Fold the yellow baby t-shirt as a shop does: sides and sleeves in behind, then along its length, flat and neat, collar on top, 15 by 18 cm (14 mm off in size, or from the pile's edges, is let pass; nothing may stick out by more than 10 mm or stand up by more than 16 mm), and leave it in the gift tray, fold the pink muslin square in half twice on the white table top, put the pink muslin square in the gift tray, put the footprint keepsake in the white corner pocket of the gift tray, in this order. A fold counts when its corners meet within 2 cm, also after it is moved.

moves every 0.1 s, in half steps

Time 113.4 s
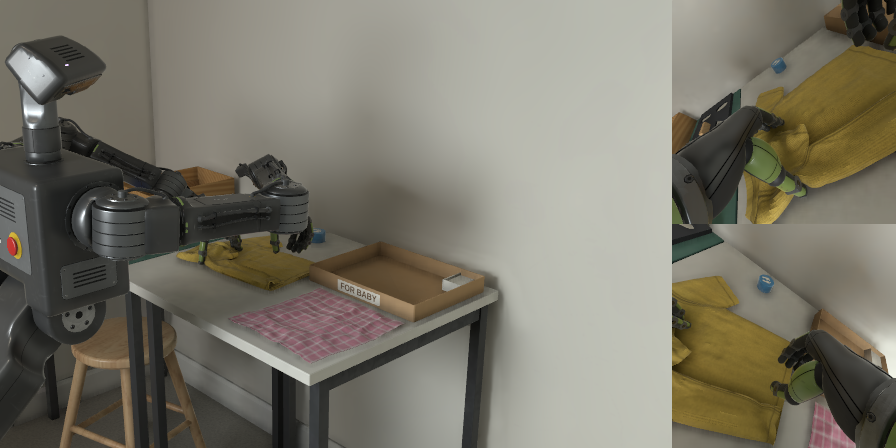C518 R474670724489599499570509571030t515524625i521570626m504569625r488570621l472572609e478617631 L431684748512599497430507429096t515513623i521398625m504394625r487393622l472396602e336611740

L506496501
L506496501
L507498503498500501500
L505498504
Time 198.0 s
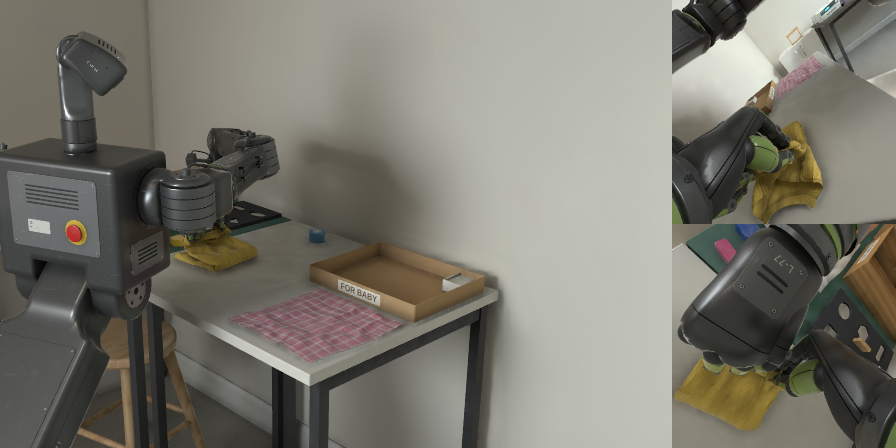C518 R429672764537588471430547554000t515535625i524549625m504552626r488547622l472549609e459610699 L414672743527594479426534558001t515464625i521449626m505448626r487452622l473451610e317630739

R496514500 L497514502
R499508498 L499508498
hold
hold
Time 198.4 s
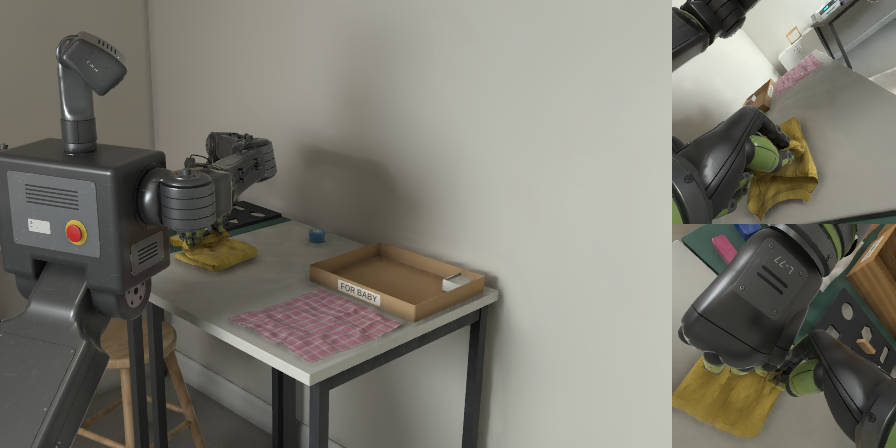C518 R429674765537588471430547554000t515535625i524549625m504552626r488547622l472549609e458611699 L413675744527594479426534558001t515464625i521449626m505448626r487452622l473451610e317631739

hold
hold
hold
R502496496
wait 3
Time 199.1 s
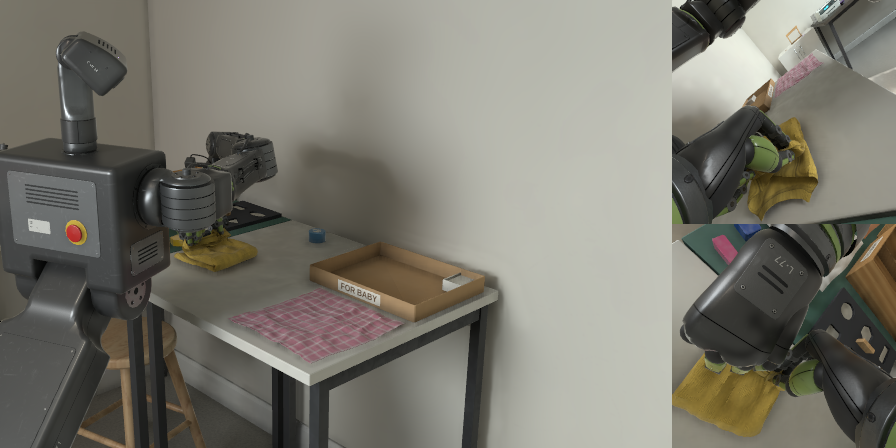C518 R429674765537588471430547554000t515535625i524549625m504552626r488547622l472549609e458611699 L413674744527594479426534558001t515464625i521449626m505448626r487452622l473451610e317631739

R501500497502500503500 L501500497501500502500
R502500496505500509500 L501502497502500503500
R504502495510502513500 L502502496506500506500
R505502497514502515500 L503504498508500509500
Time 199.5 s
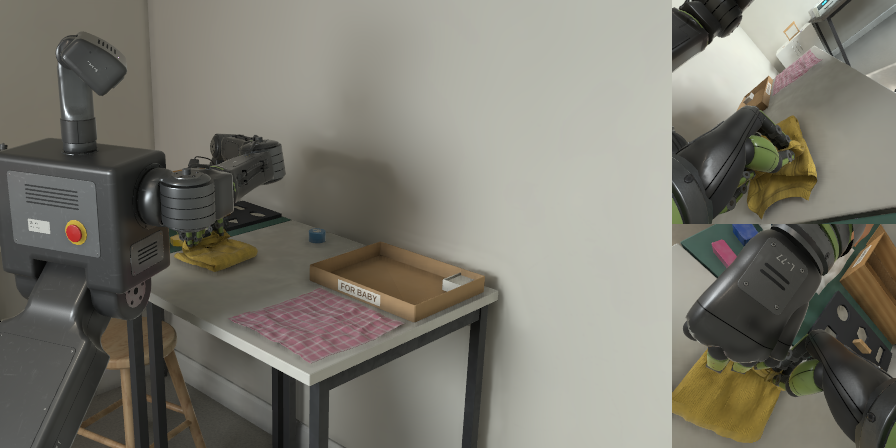C518 R429675765531592476428539557000t515535625i524549625m504552626r488547622l472549609e463612697 L413675744524595482425530559001t515464625i521449626m505448626r487452622l473451610e317630739

R505504497513500518500 L502506496509500511500
R502504496513500518500 L501506497508500509500e511480507
R502504496510500513500 L501504497507500507500
R502500496508500509500 L501502497504500507500
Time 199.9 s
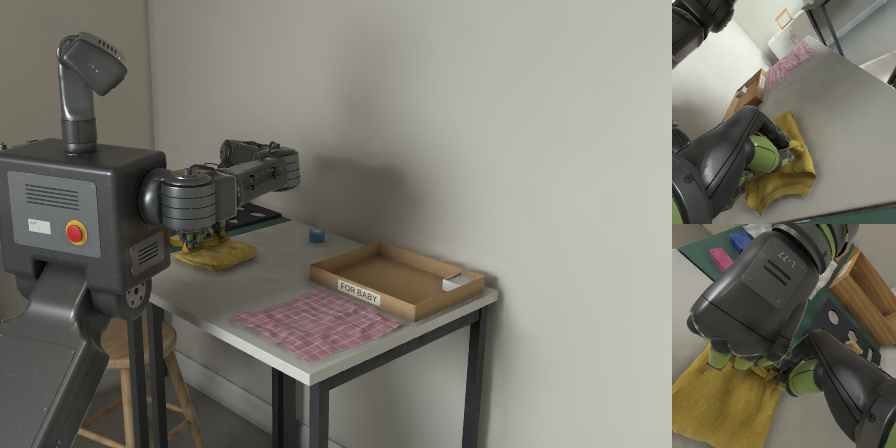C518 R429676765521597484424526559000t515535625i524549625m504552626r488547622l472549609e471615694 L413677744517598487423522560001t515464625i521449626m505448626r487452622l473451610e319626740

hold
hold
hold
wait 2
R499500498
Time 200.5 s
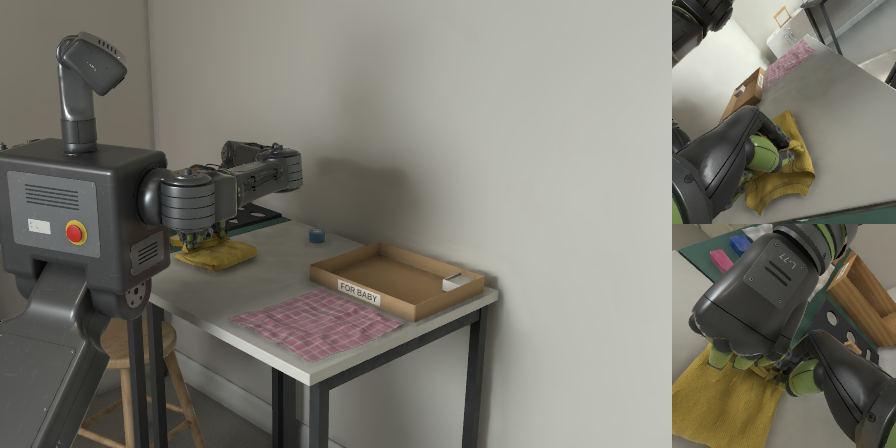C518 R429677765519597485423524560000t515535625i524549625m504552626r488547622l472549609e473615693 L413677744516598487423521560001t515464625i521449626m505448626r487452622l473451610e320626741

hold
hold
hold
R501498497502500503500t502524491i496490496m500494497r499501500l500502501 L501498497504500502500t502478491i498512495m500505497r500499500l499499500
R501498497507500507500t501512495i497500499m500502498r499508500l499507501 L501496497506500506500t501489496i499502499m499498499r499492500l498493501
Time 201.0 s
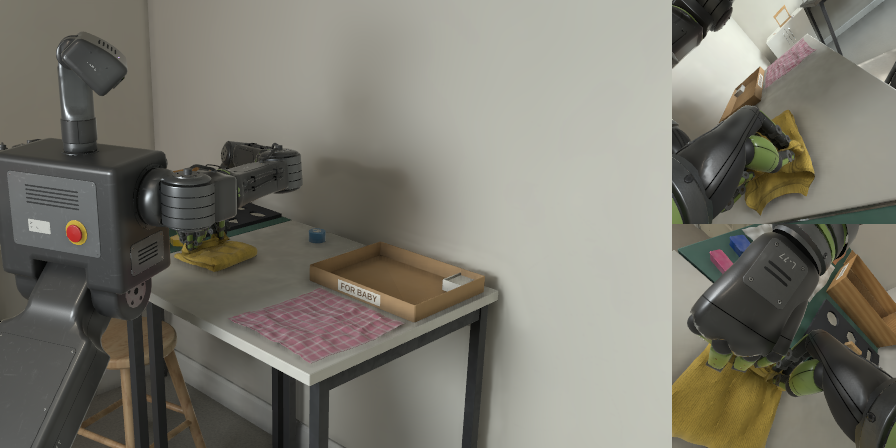C518 R428677765518597485423524560000t515535625i524549625m504552626r488547622l472549609e473616693 L413677744516598488423520560001t514464625i521449626m505448626r487452622l473451610e320626741

R502496496510502513500t500498498i498511500m500510499r500515500l499513501 L502496499507500512500t501503499i500490500m499490500r500486500l499486500
R503494498513502518500t500493499i499515500m500512499r500516500l500514500 L502496499511500517500t501508500i501493499m500488500r500485500l500485500
R503496498518500522500t500490501i499515499m500511500 L501496497514500522500t501510500i501487498m500489499l501491499
R503498498519500523500t500493501i499509499m500505500r500505500l501507499 L501496497516500523500i500491499m500495499r500494500l501494499
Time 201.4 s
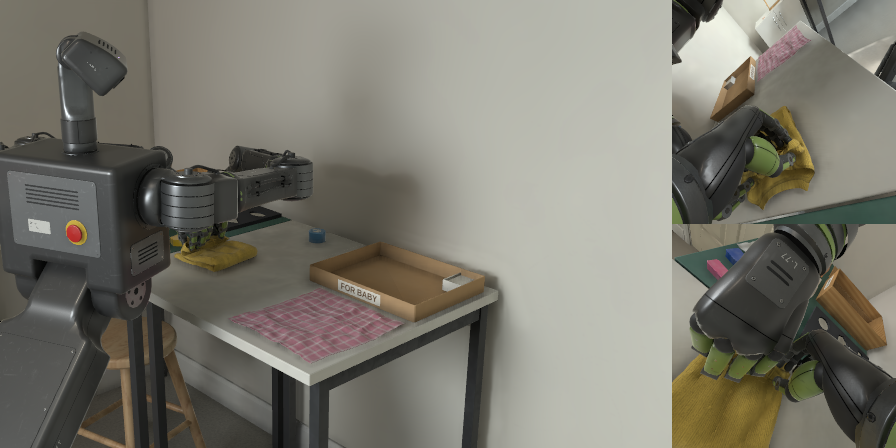C518 R428677765506600495421508561019t515530624i521563625m504565625r487564622l471564610e480619688 L413677744504600495421506561017t515470624i521439625m504436625r487437622l472436610e323621742

R503496498519500523500t500498500i500503500 L501496497516500523500t500502500i500495500m500499500
R502496499519500523500i500499500m500499500 L501496497516500523500
R503496498516502523500 L502496499514500522500
R503498498514502519500 L500498500513500520500
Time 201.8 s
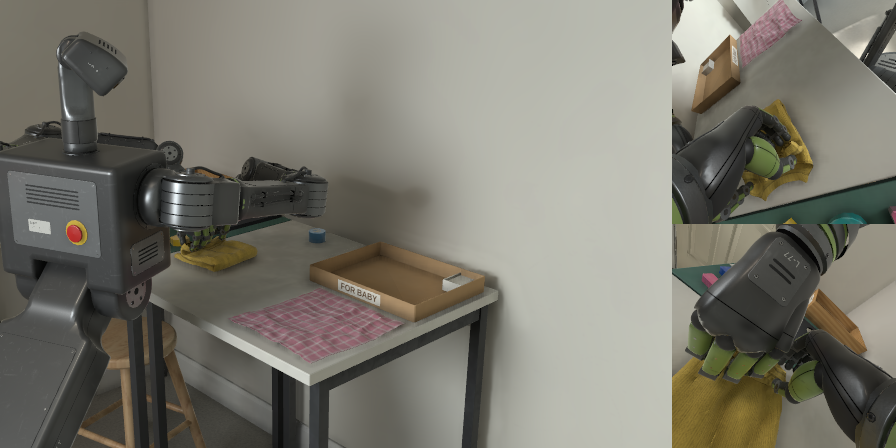C518 R428677765489599509422486561022t515529624i521565625m504566625r487566622l472568609e487627681 L412677745487599507422485561023t515472624i521434625m504435625r487434622l472433609e329615743

R501498497511500514500 L499498498511500514500
R499498498508500509500 L500496496507500507500
L499498498502500503500
L499498498
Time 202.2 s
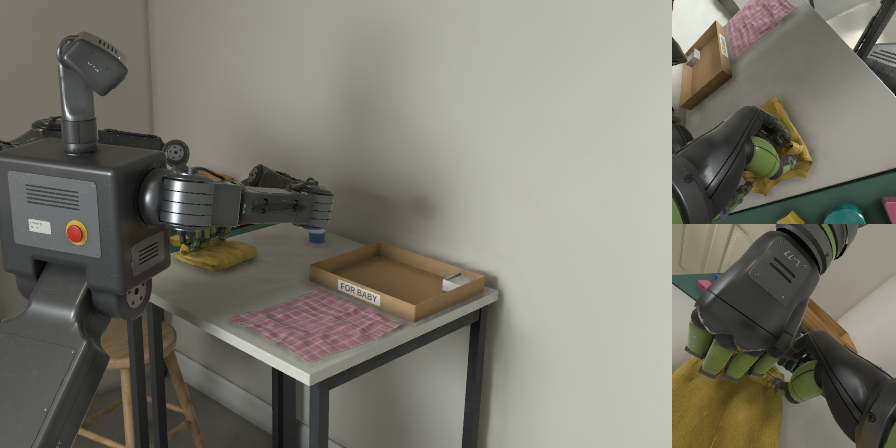C518 R428677765481597515424476560022t515529624i521565625m504565625r487566622l472568609e489631678 L412677745479597512424476560023t515472624i521434625m504435625r487434622l472433609e333612743

R499498498
hold
L499498498
R496500498502500503500 L497500499502500503500
R493502497503500505500 L497500502503498508500
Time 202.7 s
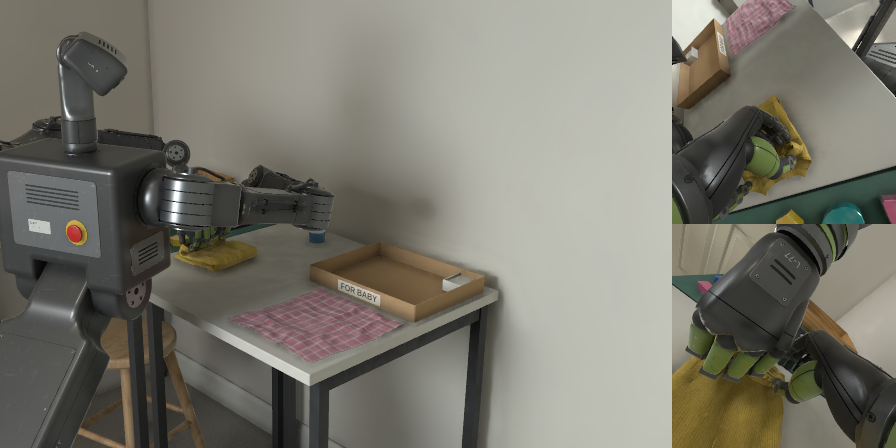C518 R427677765480597515424474560022t515529624i521565625m504565625r487566622l472568609e489631678 L412677745477597513424474560022t515472624i521434625m504435625r487434622l472433609e333612743

R493502497503500505500 L495500503501498509500
R493500500505500504500 L493502504501498509500
R492500503 L491502505501500506500
R490500504501500502500 L491500505502500503500e504488500
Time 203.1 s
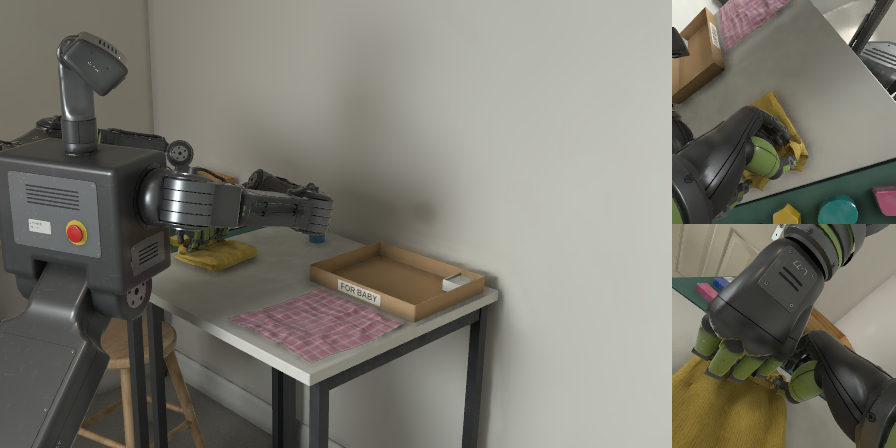C518 R426678766477596518424471559022t515529624i521565625m504565625r487566622l472568609e489633678 L410678746472595513425470559022t515472624i521434625m504435625r487434622l472433609e335611743

R489500505501500502500 L490498506502500503500e497490499
R487500506 L489498505
R488498507 L488500507501500502500
R488500507501500502500 L486502508504500502500
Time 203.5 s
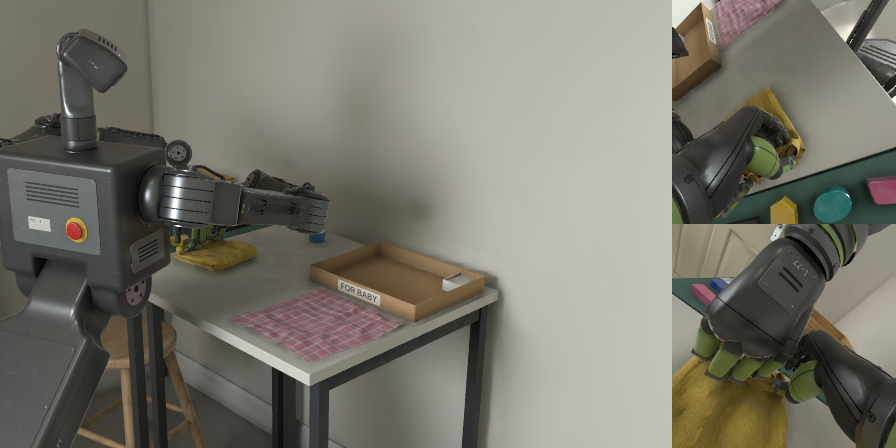C518 R423678768476595518425470559022t515529624i521565625m504565625r487566622l472568609e487633679 L408678748470594514426468558022t515472624i521434625m504435625r487434622l472433609e334610743

R486498508 L486498508
R486500508 L488498507501500502500
R488498507 L488498507
R488498507 L488498507
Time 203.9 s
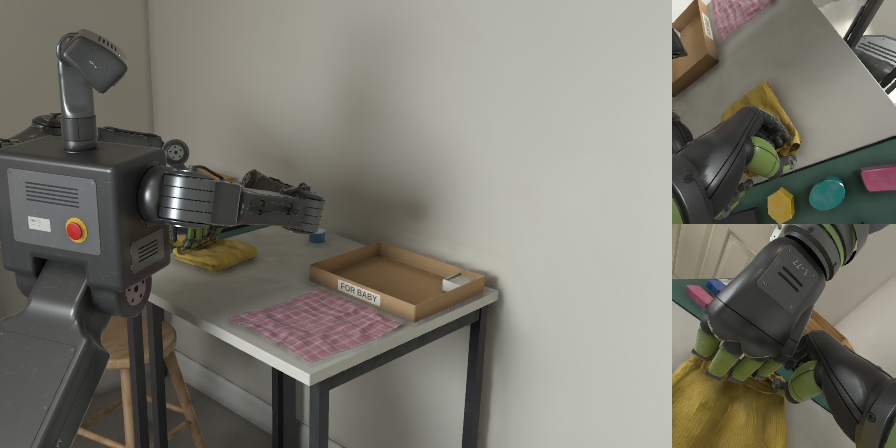C518 R421678770476595518425470559022t515529624i521565625m504565625r487566622l472568609e484634681 L405678750469594515426466558022t515472624i521434625m504435625r487434622l472433609e333610743

R486498508 L486498508
R486498508 L485498507
R487498506 L487500506
R487498506 L488500507
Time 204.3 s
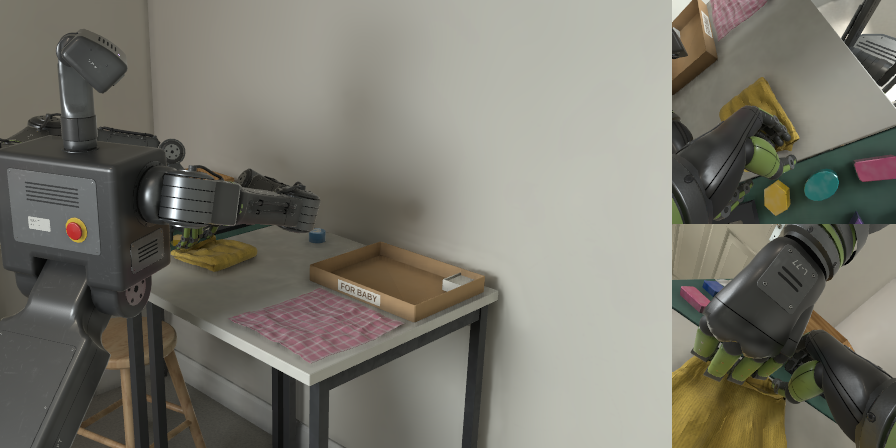C518 R418678772476595518425470558022t515529624i521565625m504565625r487566622l472568609e481634683 L402678752469594515426466558022t515472624i521434625m504435625r487434622l472433609e330610743

R490498506 L490498506
R491496505 L491496505
R490492504499500498500 L491492505499500498500
R491488505498500497500 L491488505498500497500
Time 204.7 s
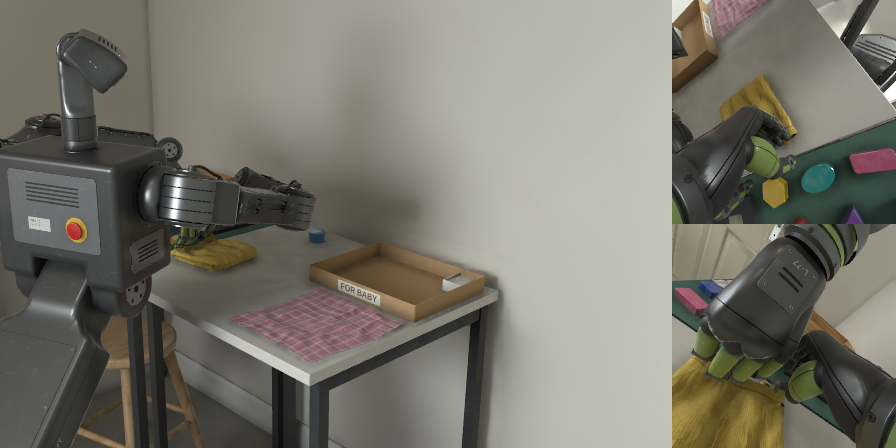C518 R416677774477596518425471559022t515529624i521565625m504565625r487566622l472568609e479634685 L400677754470594515426467558022t515472624i521434625m504435625r487434622l472433609e329610743

R495486503497500495500 L492486503497500495500
R496484500497500495500e497478511 L496484500497500495500
R498480497497500495500 L497480499497500495500e492492498
R501476494496500493500 L499476498496500493500
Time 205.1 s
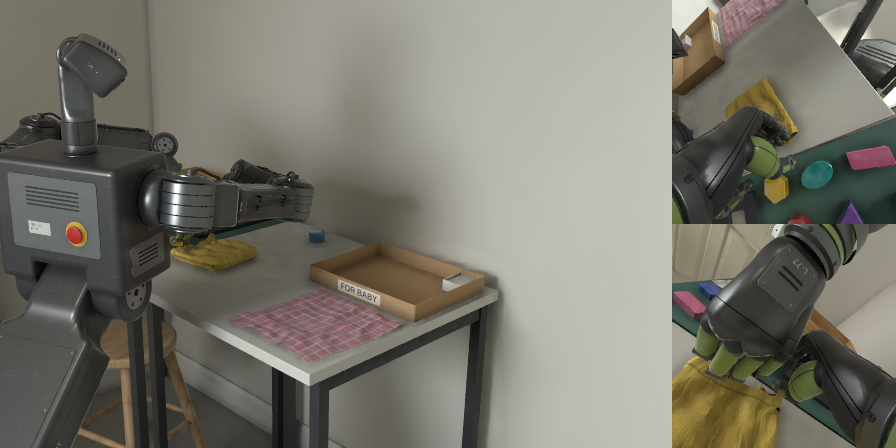C518 R415674774480597515424475560022t515529624i521565625m504565625r487566622l472568609e479630687 L399674754474596512425472559022t515472624i521434625m504435625r487434622l472433609e326610742

R506474494495500491500 L502472499493500493500
R506474494493500493500 L502474496494500494500
R506474491494500494500 L502474496496500493500
R508472490496500493500 L502472496496500493500
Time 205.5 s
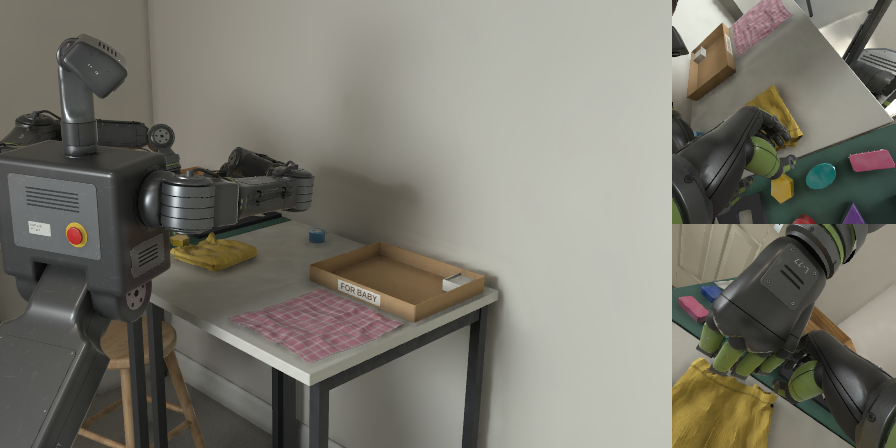C518 R417670773485598512423481561022t515529624i521565625m504565625r487566622l472568609e479624688 L400669754479597508423478560022t515472624i521434625m504435625r487434622l472433609e324609742

R511472488496498493500 L504470495494500494500
R511472488495498496500 L506470494494500494500
R508480490498500497500e505480497 L504482495
hold
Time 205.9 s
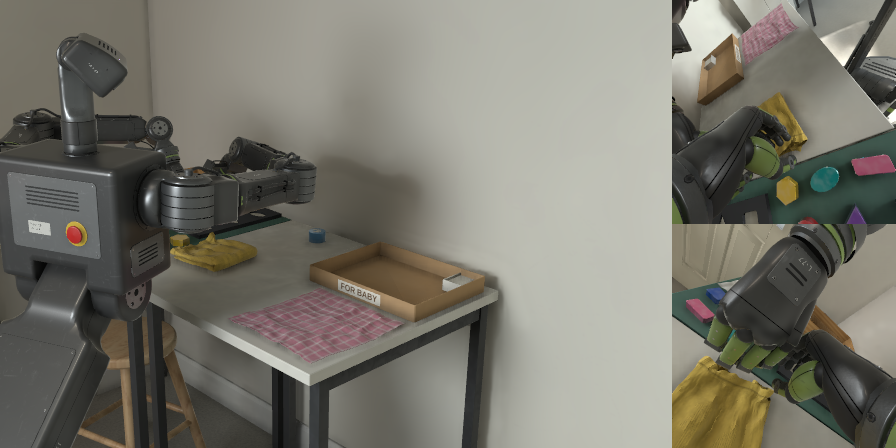C518 R419664771489599509422486561022t515529624i521565625m504565625r487566622l472568609e480620688 L401664753482598505423483561022t515472624i521434625m504435625r487434622l472433609e323608742

R502498499500500500500
hold
hold
R506498491498498501500t500494500i500506500m500505500r500506500l501506500 L501496494500490500500t500505500i500495500m500494500r500495500l500494500
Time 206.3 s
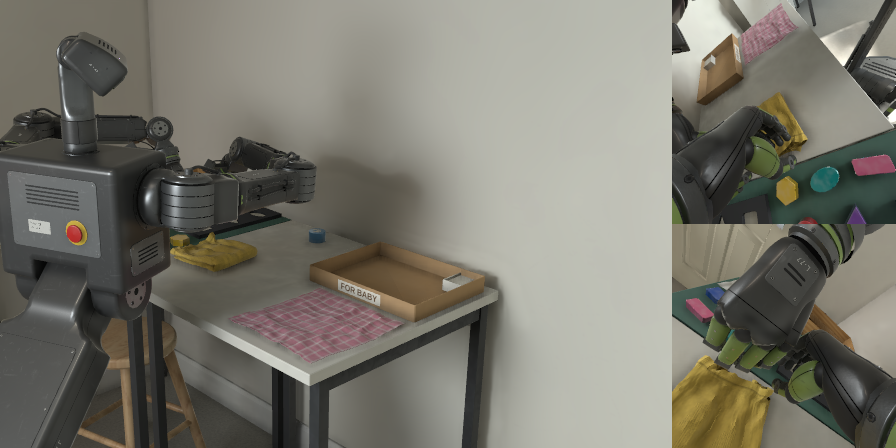C518 R419665771489599508422486561022t515528624i521565625m504566625r487566622l472568609e480619688 L401664753482598505422483560023t515472624i521434625m504435625r487434622l472432609e323608742

R514498489499496503500 L504494491499482498500
R519498488499496503500 L504494491500478496500
R519496488498496504500m500502500l500501500 L504494491500476496500t500502500
R518496487497496502500 L503494489498476497500
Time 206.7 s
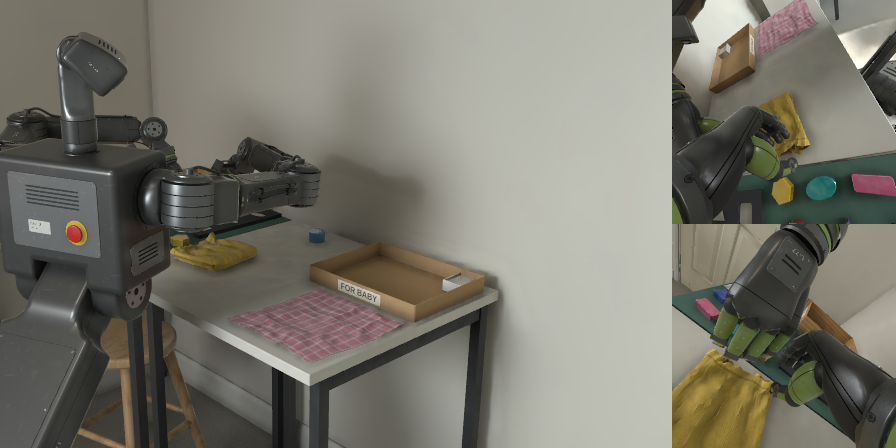C518 R423665769486599506420485558033t515523624i521571625m504571625r487571622l473573609e482621686 L402664751484599501413485546033t515477624i521429625m504429625r487429622l472427609e320607741

R520498487497496502500 L504494488498476497500
R520498487498496504500 L505494490500476496500
R520498487498494504500 L505494490500474496500
R519498486498494504500 L504494488498474497500e485486495
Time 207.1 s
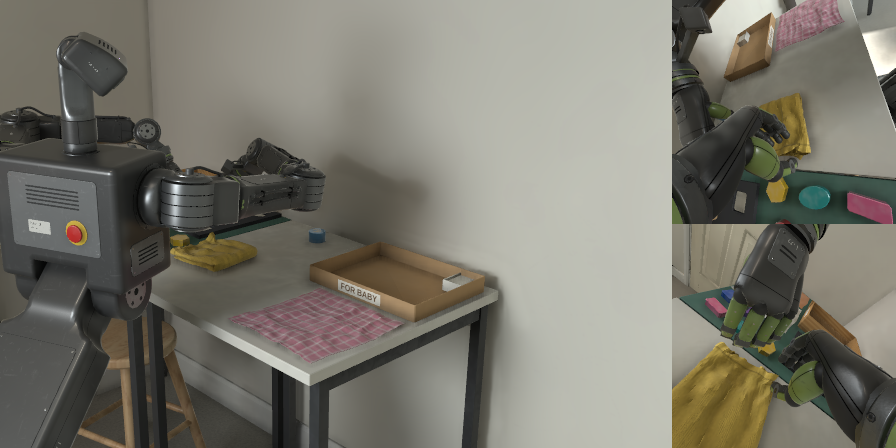C518 R427665766484599503418485556033t515523624i521571625m504571625r487571622l473573609e485622684 L403663749487599497405488529033t515477624i521429625m504429625r487429622l472427609e316607741

R518498487498496504500 L504494488498474497500
R519498486497494502500 L507494489498472497500
R520498487498494504500 L507496489498472497500
R519498488498494504500e504502495 L507496489498472497500
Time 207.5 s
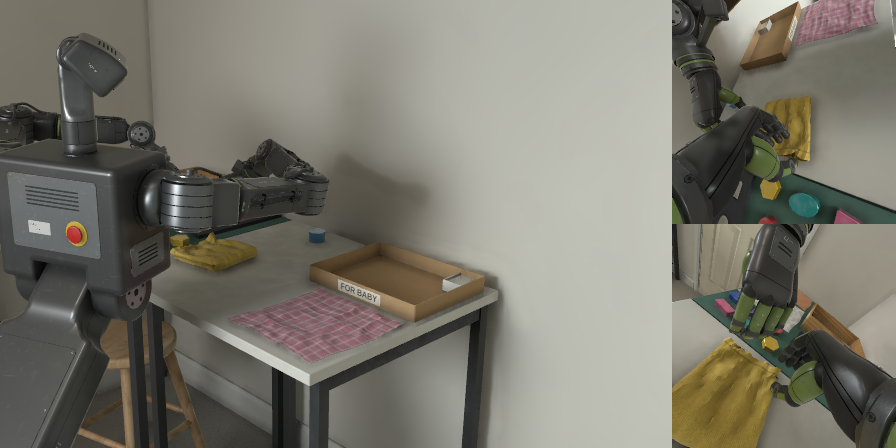C518 R431665763481598501417484553033t515523624i521571625m504571625r487571622l473573609e487624682 L405662747490599493401491508033t515477624i521429625m504429625r487429622l472427609e313604740

R519498488498494504500e504500495 L507496489498470497500
R518498487497494502500e502502499 L509496488499470494500
R515500486497494502500e502504496 L509498488499470494500
R516498488498496504500e503502498 L509498488500468496500
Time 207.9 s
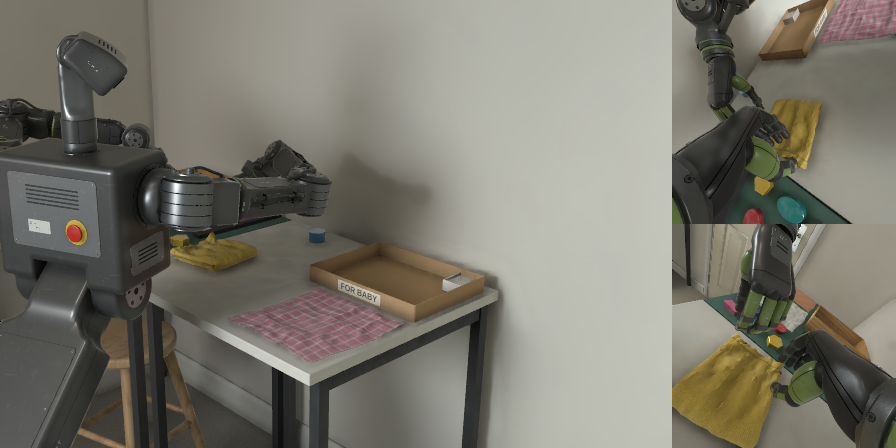C518 R435665761479598498415483549033t515523624i521571625m504571625r487571622l473573609e488624681 L407662745496599490401494485033t515477624i521429625m504429625r487429622l472427609e310601739

R516498488498496504500 L509498488498468497500
R516498488497496502500 L510498486498468497500
R513498487498496501500 L510498486500468496500
R513498487499496503500 L510498486500468496500
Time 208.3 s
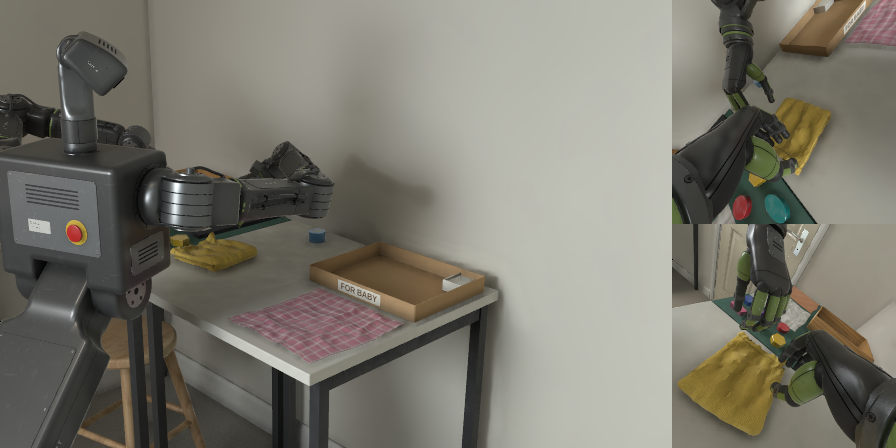C518 R438665759478597495414482548033t515523624i521571625m504571625r487571622l473573609e489625680 L409662743500599489406496465033t515477624i521429625m504429625r487429622l472427609e311598738

R513500487499494503500 L510500486498468497500
R513500487497496502500 L510500486498466497500
R513500490498496501500 L510500486498466497500
R511500488498496501500 L509498485498466497500e519498505
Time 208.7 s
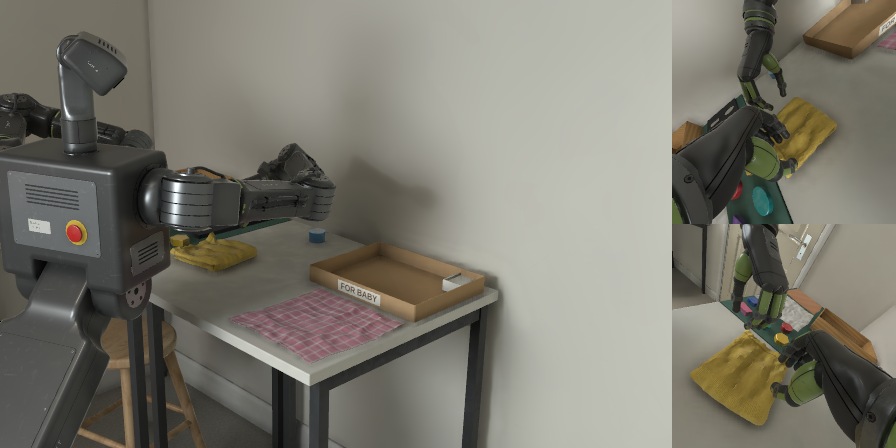C518 R441665756476597493412481544033t515523624i521571625m504571625r487571622l473573609e490626679 L412662740506599489420498440033t515477624i521429625m504429625r487429622l472427609e313597739

R511500488499496503500 L509498485499466494500e521496503
R511500488499496503500 L510500486499468494500
R511502491498496501500 L510500486500468496500
R511502491498496501500 L510500486501466497500
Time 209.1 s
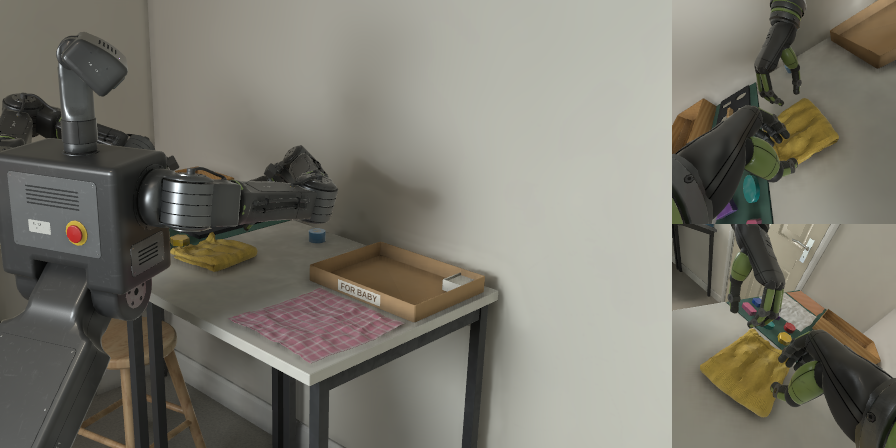C518 R444666754475596491411481542033t515523624i521571625m504571625r487571622l473573609e491627678 L414662737512599491437501422033t515477624i521429625m504429625r487429622l472427609e318597740

R508502490497496502500 L512500485502466496500
R508502490497496502500 L513500487503468493500
R506502491499494503500 L513500487503468493500
R506502491499496503500 L513502487502468496500e552500503
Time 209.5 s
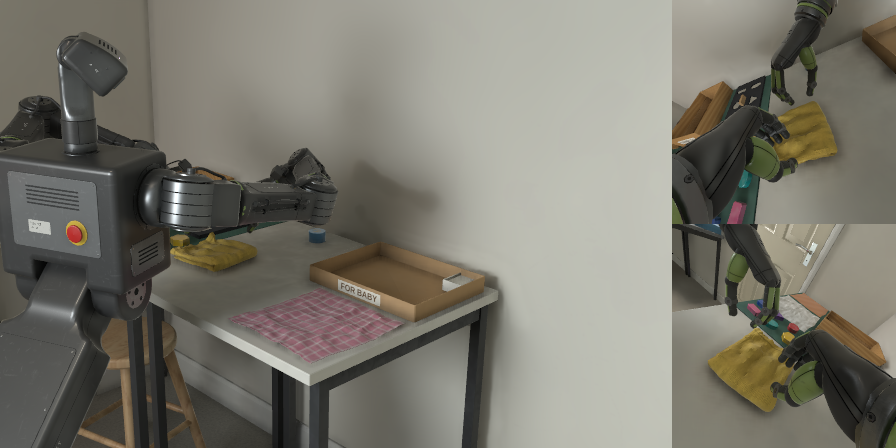C518 R445667753473596489410479539033t515523624i521571625m504571625r487571622l473573609e491627678 L417663735518598497458505409033t515477624i521429625m504429625r487429622l472427609e327599741

R506502491498496501500 L514502489502468496500
R506502491498496501500 L513502490504468495500
R503500493 L513504490504468495500
R503502493 L515504491502470496500
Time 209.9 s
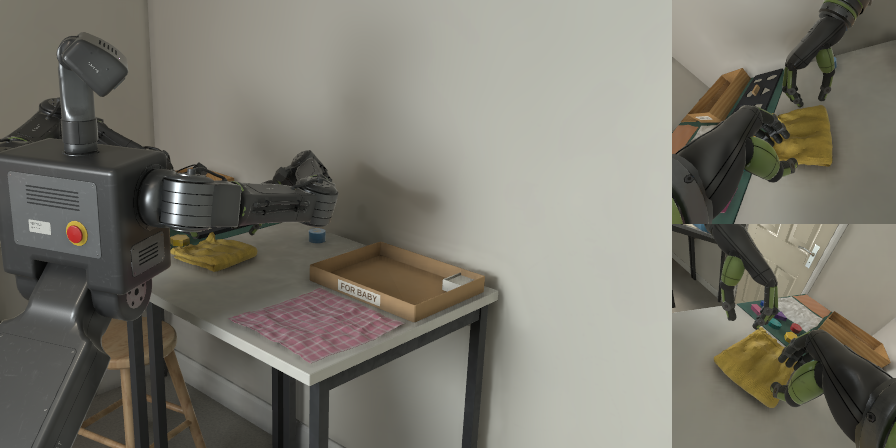C518 R447668751472595487410479538033t515523624i521571625m504571625r487571622l473573609e491628678 L421664733521598504481508402033t515477624i521429625m504429625r487429622l472427609e339600742

R503502493500498500500 L515504491502470496500
R503504493 L514504492502470496500e556504491
R501504494 L513506490503470498500e557508490
R503504493 L513506490505470497500e555514490
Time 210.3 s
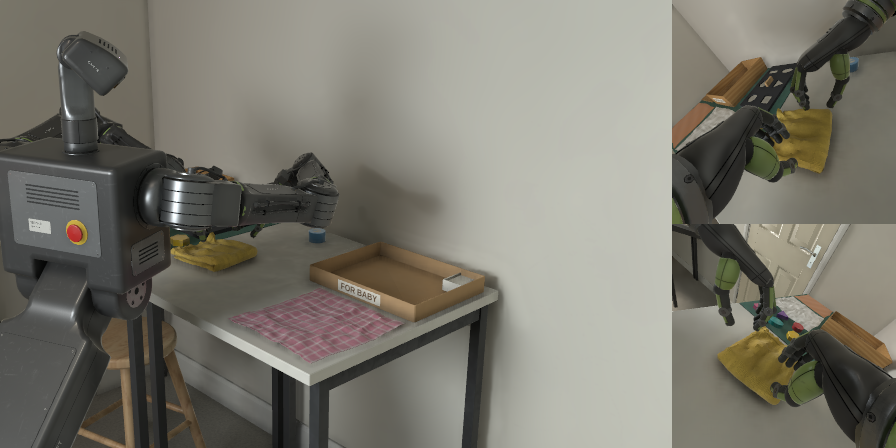C518 R448669750472595487409479537033t515523624i521571625m504571625r487571622l473573609e491628677 L424665732522597511505510401033t515477624i521429625m504429625r487429622l472427609e351602740

R503504493498498501500 L515508491506472499500e555516487
R501506494 L514508492506472501500e554518485
R500504496 L514508492506472501500e552514482
R500506496e502500499 L515510493504474500500e548516482
